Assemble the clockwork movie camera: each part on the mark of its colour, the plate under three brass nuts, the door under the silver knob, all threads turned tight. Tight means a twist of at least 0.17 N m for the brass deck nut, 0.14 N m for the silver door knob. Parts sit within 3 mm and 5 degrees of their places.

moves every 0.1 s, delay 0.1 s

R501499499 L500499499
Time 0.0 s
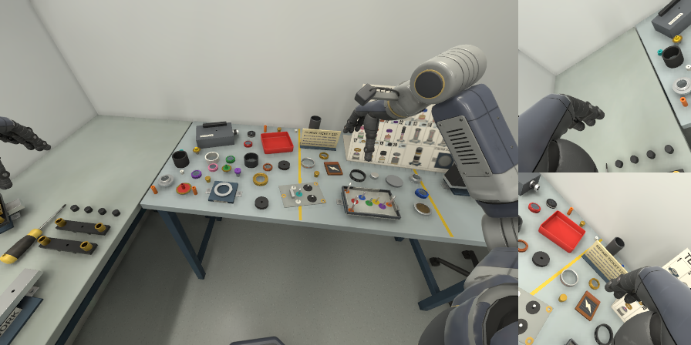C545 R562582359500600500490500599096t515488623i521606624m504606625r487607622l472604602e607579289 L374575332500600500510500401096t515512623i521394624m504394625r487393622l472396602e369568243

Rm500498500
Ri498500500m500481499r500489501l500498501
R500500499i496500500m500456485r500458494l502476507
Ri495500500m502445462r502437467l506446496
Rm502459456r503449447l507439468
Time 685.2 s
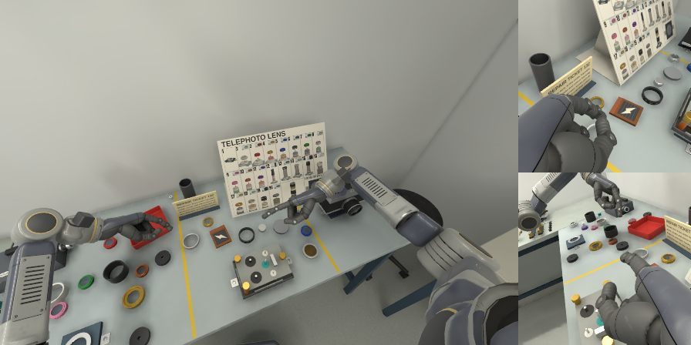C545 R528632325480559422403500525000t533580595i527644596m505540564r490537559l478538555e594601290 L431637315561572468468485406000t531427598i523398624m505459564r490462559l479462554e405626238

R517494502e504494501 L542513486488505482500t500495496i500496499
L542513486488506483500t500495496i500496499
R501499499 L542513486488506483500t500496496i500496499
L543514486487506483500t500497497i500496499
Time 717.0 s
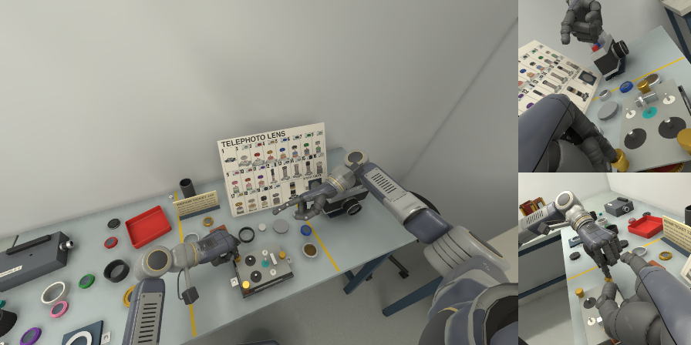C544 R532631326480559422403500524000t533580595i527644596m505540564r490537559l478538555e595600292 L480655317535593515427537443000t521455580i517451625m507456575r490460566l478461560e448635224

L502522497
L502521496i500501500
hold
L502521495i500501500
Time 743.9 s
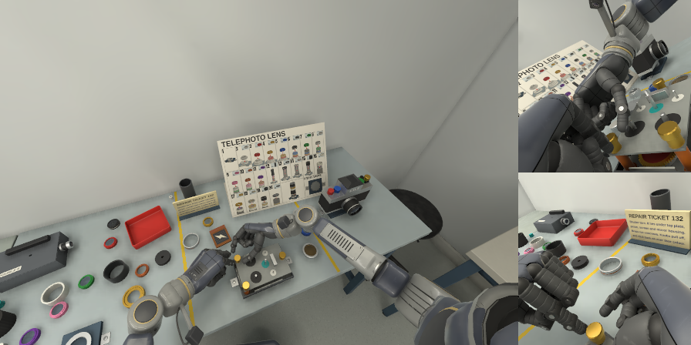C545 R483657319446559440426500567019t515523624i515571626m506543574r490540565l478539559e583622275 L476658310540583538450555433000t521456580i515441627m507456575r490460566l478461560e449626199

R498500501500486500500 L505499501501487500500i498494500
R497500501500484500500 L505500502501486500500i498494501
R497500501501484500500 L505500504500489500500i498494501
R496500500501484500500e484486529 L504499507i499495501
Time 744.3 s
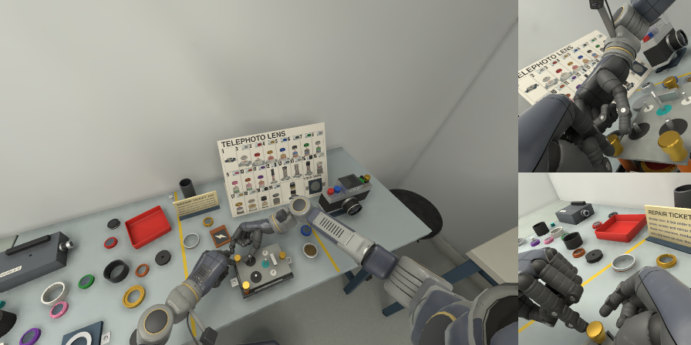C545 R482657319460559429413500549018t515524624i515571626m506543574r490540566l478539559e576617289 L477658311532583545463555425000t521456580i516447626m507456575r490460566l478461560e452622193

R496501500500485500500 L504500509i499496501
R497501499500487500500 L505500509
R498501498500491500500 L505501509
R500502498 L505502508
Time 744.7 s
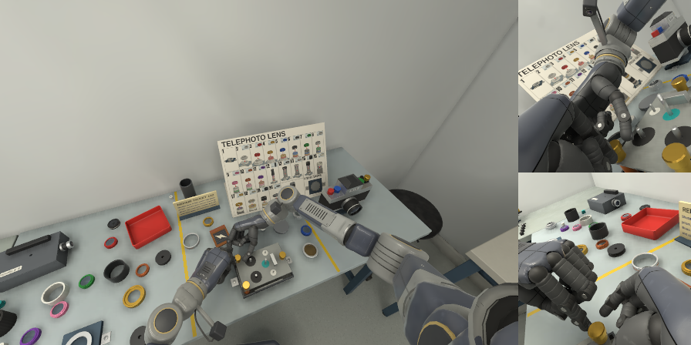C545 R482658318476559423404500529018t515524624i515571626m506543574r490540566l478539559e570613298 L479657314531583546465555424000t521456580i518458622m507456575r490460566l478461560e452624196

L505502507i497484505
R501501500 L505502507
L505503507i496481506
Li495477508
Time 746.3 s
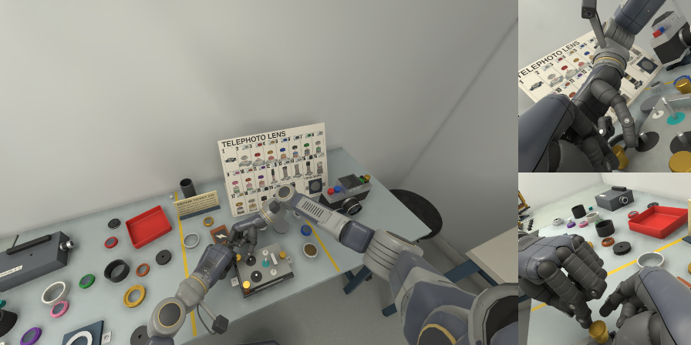C544 R482658318477559423404500528017t515524624i515570626m506543574r490540566l478539559e570613298 L479657316531583545465555424000t521456580i520464618m507456575r490460566l478461560e452625198

Rt500505500i500493500 Li495477509
Rt500505500i500493500
Ri501493500
Rt500501499i500497499 Li495478509
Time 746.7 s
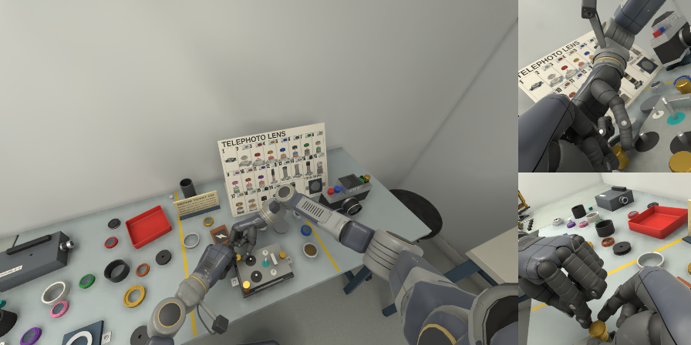C544 R482658318477559423404500528009t515529625i515562626m506543574r490540566l478539559e570613298 L479657316531583545465555424000t521456580i520464618m507456575r490460566l478461560e452625198

Rt502516495i503483494m500500498r500500498l501500499
Rt503530488i505470486m500500497r500500497l501500497
Rt505538482i508463479
Rm500500497r500500497 Li496479509
Rt505537482i507463479m500500497r500500497l500500498 L504504505
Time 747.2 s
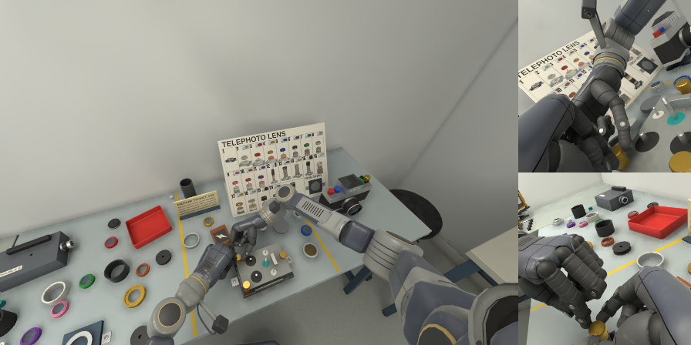C544 R482658319477559423404500528006t515531624i516560626m506543571r490540563l479539557e570613298 L479657316531583545465555424000t521456580i520464618m507456575r490460566l478461560e452625198

Rm500500497l501500498
Rm500500497r500500497l501501498
Rt505533485i507466482m500500497l500501498 Li495477509
Rt504526490i505473488m500500497r500501497l500500498 L504505505
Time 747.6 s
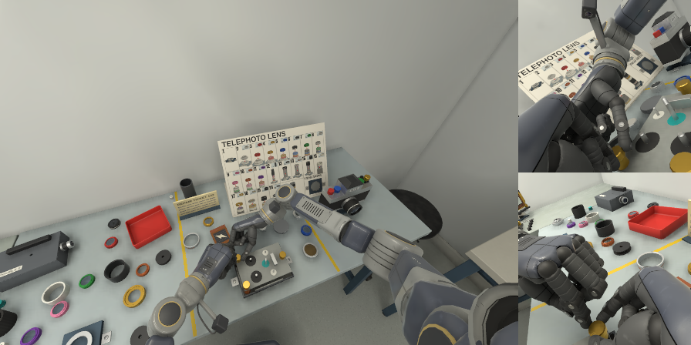C544 R482658319478559423404500528006t515531624i515560626m506544566r490540559l479540553e570613298 L479657316531583545465555424000t521456580i520465618m507456575r490460566l478461560e452625198

Rt503518494i503481492m500500497l500500498 Li495476509
Rt503517495i504481493m500500497r500501497l500501498
Li495475509
Rm500501498r499501499 L504506505
Rt502520493i501478491r499502499l500501499 Li495474510
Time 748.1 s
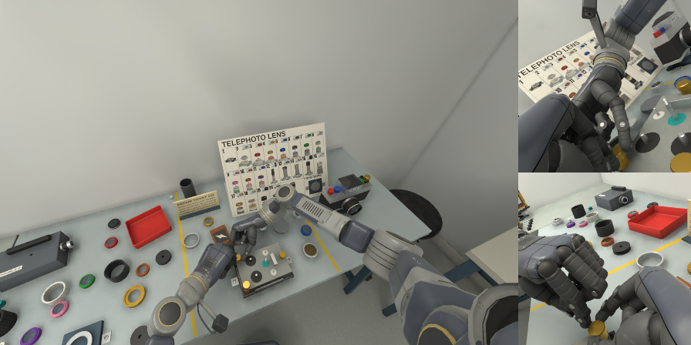C544 R482658319477559423404500528007t516531624i518561626m506544564r490541556l478541551e570613298 L479657316532583545465555424000t521456580i520466617m507456575r490460566l478461560e452625198

Rt503524491i502475489 L504506505
Rt503526490i505473488
hold
Rt505529488i506470486
Rt505531487i507469485 L504506506
hold
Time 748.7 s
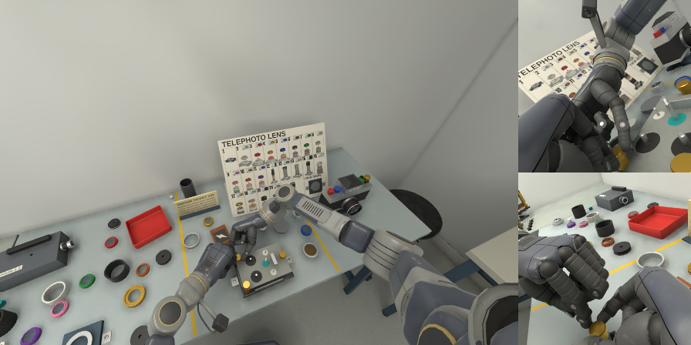C544 R482658319477559423404500528006t515532624i515560626m506545563r490543556l478542550e570613298 L480657317532583545465555424000t521456580i520466616m507456575r490460566l478461560e452625199

Rt505532486i507467483 L503507506
Rt506535483i508464480
Rt506537482i508462479
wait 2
R501501501499501500500
R502501500499507500500 L503507507
R503501499500513500500 L502507508
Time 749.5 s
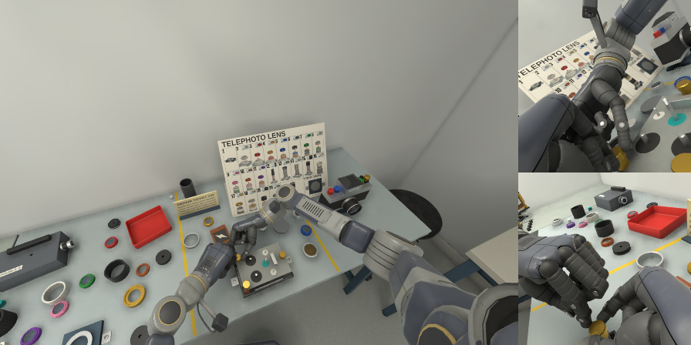C544 R482658319474559423405500532006t514532624i516561626m506545563r490543556l478542550e572614297 L480657317532583545465555424000t521456580i520467616m507456575r490460566l478461560e452625199

R503501499500516500500 L501507508
R503501500500516500500e519511475 L500507509
R502501500500514501500 L500507510501503500500i494472511
R502501501500512501500t509534483 L500507510501508501500
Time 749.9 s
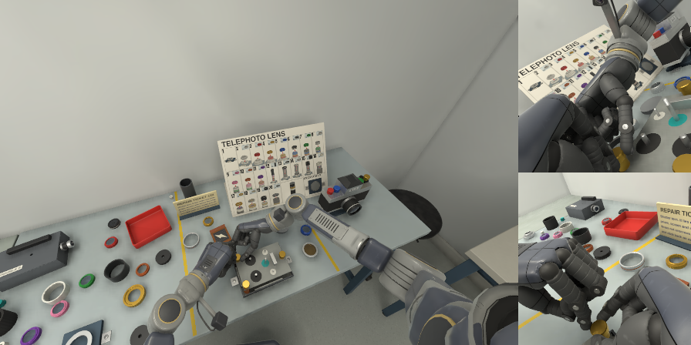C544 R482658319458559431415500552005t512534623i516562626m506545563r490543556l478542550e579618287 L479657318534583545463555425000t521456580i520468615m507456575r490460566l478461560e451626201

R502501501499512500500 L500507510501511501500i494471512
R501501502499511500500 L500507509500510501500i494470512
R501501502500507500500 L500507509500506501500
Li494470512
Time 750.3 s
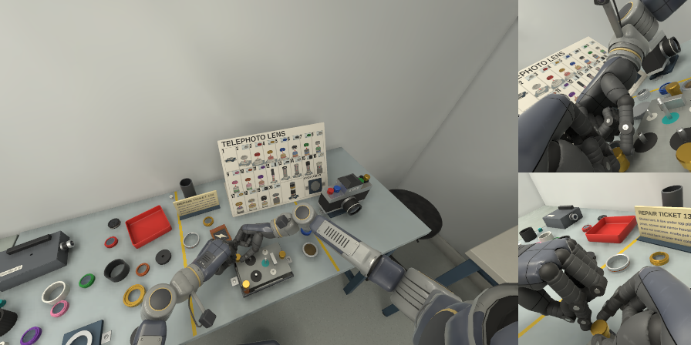C544 R482658318448559438423500564005t512534623i516562626m506545563r490543556l478542550e582621279 L479657318539583539453555431000t521456580i520468615m507456575r490460566l478461560e449629206

Li494469512
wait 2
Rt510533484
R499501503 Li494469513
R499502504
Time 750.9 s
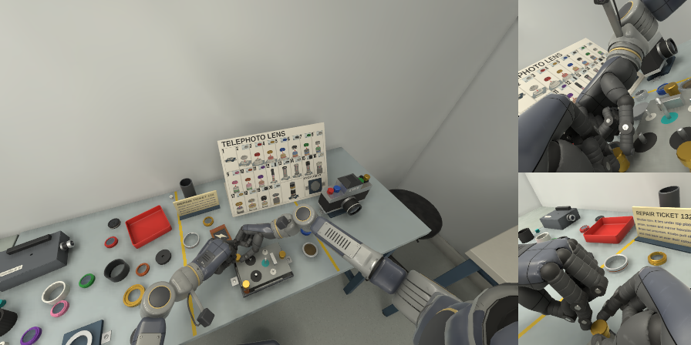C544 R482658318448559438423500564005t513534623i516562626m506545563r490543556l478542550e582621279 L479657318539583539452555431000t521456580i521468615m507456575r490460566l478461560e449629207

Rt511534484i508460477
hold
Li494469512
hold
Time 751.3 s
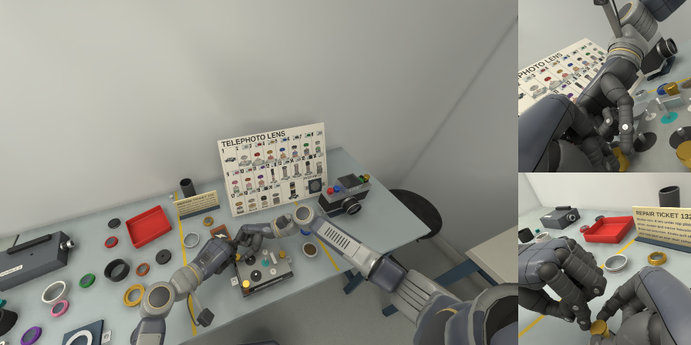C544 R482658319448559438423500564005t514533623i516562626m506545563r490543556l478542550e581621279 L479657318539583539452555431000t521456580i520467616m507456575r490460566l478461560e449629207

R500501503499504500500 L501507509501502500500i494468512
R499501500499509500500t509535483i508462479e505504484 L501507510501507500500
R500501499500512501500 L501507510501511501500
R500501499500512501500 L501507510501512501500
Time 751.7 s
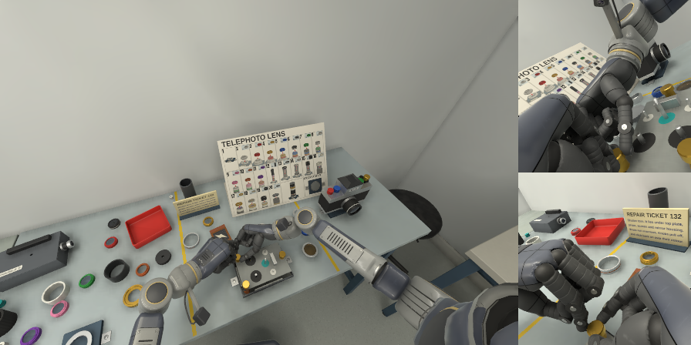C544 R483658319441559445431499572005t515532624i516560625m506545563r490543556l478542550e583623273 L480657318543583535446555436000t521456580i521468615m507456575r490460566l478461560e448631211

R498500499499509500500 L501507510501508501500
R496500498499504500500t507536482i508466480 L501507510501503500500
Li493466514
Rt504535483i507468481
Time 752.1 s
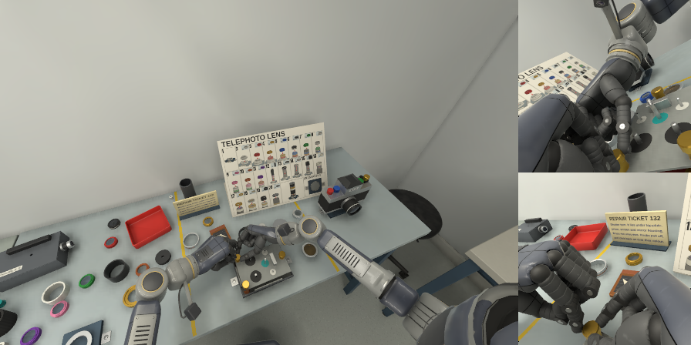C544 R484658321437560451438499579000t515538622i517552623m506545562r490543556l478542550e583624268 L480657318546583531441555441000t521456580i521469614m507456575r490460566l478461560e447633215

Rt504529485i506472483 Li493465514
R494500495t504526488i505476486m500500501r500500501l500499501 L498507505
R496501497t502511496i502491495m500500504r500500503l501498504 L495506499
R497501498t502491502i499511501m500499509r500498507l501498507 L493505495i493465513
